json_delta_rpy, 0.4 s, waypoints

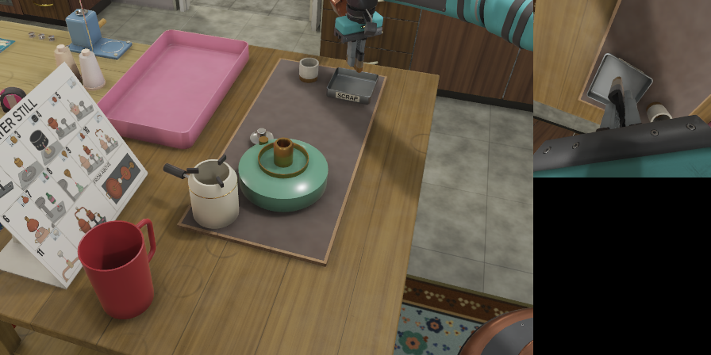R 887 -92 112, 0 1 -100, 26 96 1, 10. Base. Camera 58 835 857, 58 -44 -69, -61 -79 -1

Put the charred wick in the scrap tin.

{"arm": {"position": {"x": 4.4, "y": -10.0, "z": -74.9}, "rotation": {"roll": -0.6, "pitch": -0.3, "yaw": 0.6}, "grip": 0.06}, "base": {"forward": 0.1, "left": 0.0, "turn_left": 0.0}}
